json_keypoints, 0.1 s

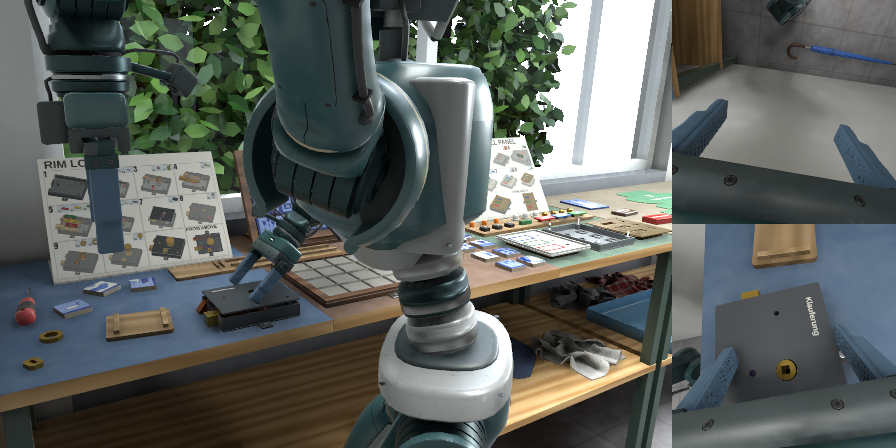R 344 -229 51, 50 50 -71, 71 -70 1, 100. L 252 299 319, -1 -1 -100, -64 76 0, 110. Base. Camera -84 737 452, 24 -94 -25, -97 -25 2
{"right": {"points": [283.7, -289.7, 135.5, 300.8, -187.5, 50.4, 386.3, -271.2, 51.1]}, "left": {"points": [253.1, 300.0, 439.1, 210.1, 348.9, 319.1, 293.8, 249.5, 319.0]}, "base": [0.0, 0.0, 0.000]}

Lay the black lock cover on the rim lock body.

{"right": {"points": [283.2, -289.1, 133.4, 303.7, -190.2, 48.6, 382.0, -267.0, 48.9]}, "left": {"points": [253.0, 300.2, 439.1, 210.0, 349.0, 319.1, 293.7, 249.6, 319.0]}}
